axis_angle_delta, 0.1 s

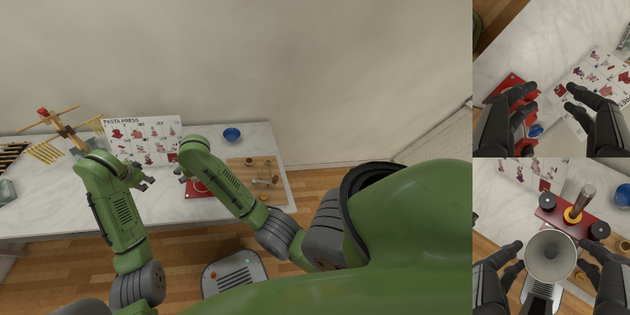R 482 25 274, 42 13 -90, 30 -95 0, 88, tips 18 -52 146, 18 52 146, -18 51 146, -18 -52 146. L 522 225 270, 45 2 -89, 75 53 39, 45, tips 19 31 147, 18 -30 147, -18 -31 147, -18 30 147. Base. Camera 102 -24 823, 56 -20 -81, -34 -94 0

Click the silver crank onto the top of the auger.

right position: -0.1 0.0 0.4; gripper: 8.8; thumb: 0.0 0.0 0.0; index: 0.0 0.0 0.0; middle: 0.0 0.0 0.0; ring: 0.0 0.0 0.0
left position: 0.0 0.0 0.0; gripper: 4.6; thumb: 0.0 0.1 0.0; index: 0.0 0.0 0.0; middle: 0.0 0.0 0.0; ring: 0.0 0.0 0.0
base: 0.0 0.0 0.0
